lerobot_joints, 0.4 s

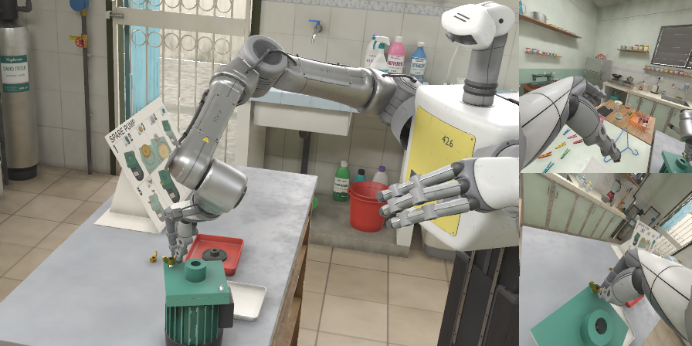R joints 106 21 -109 69 -90 94 -43, 656 -45 179, 4 -7 -100, 30 -95 8, 0, tips 17 44 134, 18 59 135, 7 49 68, -11 47 60. L joints 12 62 56 123 -97 90 -125, 434 415 489, 53 -57 -62, -84 -43 -32, 104, tips 9 10 133, 25 -112 135, 7 -113 135, -11 -113 131. Torso joints 740. Base. Camera 855 1054 818, -29 -88 -38, -96 29 6
{"right_j1.pos": 106.4, "right_j2.pos": 21.1, "right_j3.pos": -108.8, "right_j4.pos": 68.9, "right_j5.pos": -90.3, "right_j6.pos": 93.8, "right_j7.pos": -43.4, "right_grip.pos": 0, "right_thumb_x.pos": 17.5, "right_thumb_y.pos": 44.1, "right_thumb_z.pos": 134.3, "right_index_x.pos": 17.5, "right_index_y.pos": 59.0, "right_index_z.pos": 135.3, "right_middle_x.pos": 7.3, "right_middle_y.pos": 48.7, "right_middle_z.pos": 67.9, "right_ring_x.pos": -11.1, "right_ring_y.pos": 46.8, "right_ring_z.pos": 60.1, "left_j1.pos": 12.4, "left_j2.pos": 62.4, "left_j3.pos": 56.3, "left_j4.pos": 122.9, "left_j5.pos": -96.7, "left_j6.pos": 90.0, "left_j7.pos": -124.9, "left_grip.pos": 100, "left_thumb_x.pos": 8.8, "left_thumb_y.pos": 9.9, "left_thumb_z.pos": 133.1, "left_index_x.pos": 24.9, "left_index_y.pos": -112.5, "left_index_z.pos": 134.8, "left_middle_x.pos": 6.5, "left_middle_y.pos": -112.5, "left_middle_z.pos": 135.3, "left_ring_x.pos": -11.4, "left_ring_y.pos": -113.2, "left_ring_z.pos": 131.3, "t1.pos": 740.5, "forward.pos": 0.0, "left.pos": 0.0, "turn_left.pos": 0.0}

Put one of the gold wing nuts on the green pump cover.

{"right_j1.pos": 106.6, "right_j2.pos": 20.9, "right_j3.pos": -108.6, "right_j4.pos": 68.2, "right_j5.pos": -89.5, "right_j6.pos": 94.8, "right_j7.pos": -42.4, "right_grip.pos": 0, "right_thumb_x.pos": 17.4, "right_thumb_y.pos": 57.8, "right_thumb_z.pos": 129.4, "right_index_x.pos": 19.8, "right_index_y.pos": 44.8, "right_index_z.pos": 129.9, "right_middle_x.pos": 7.2, "right_middle_y.pos": 48.6, "right_middle_z.pos": 67.7, "right_ring_x.pos": -10.7, "right_ring_y.pos": 46.9, "right_ring_z.pos": 59.9, "left_j1.pos": 12.4, "left_j2.pos": 62.3, "left_j3.pos": 56.5, "left_j4.pos": 122.9, "left_j5.pos": -96.6, "left_j6.pos": 90.1, "left_j7.pos": -125.0, "left_grip.pos": 100, "left_thumb_x.pos": 8.8, "left_thumb_y.pos": 9.9, "left_thumb_z.pos": 133.1, "left_index_x.pos": 24.9, "left_index_y.pos": -112.5, "left_index_z.pos": 134.8, "left_middle_x.pos": 6.5, "left_middle_y.pos": -112.5, "left_middle_z.pos": 135.3, "left_ring_x.pos": -11.4, "left_ring_y.pos": -113.2, "left_ring_z.pos": 131.3, "t1.pos": 740.5, "forward.pos": 0.1, "left.pos": 0.1, "turn_left.pos": 0.0}
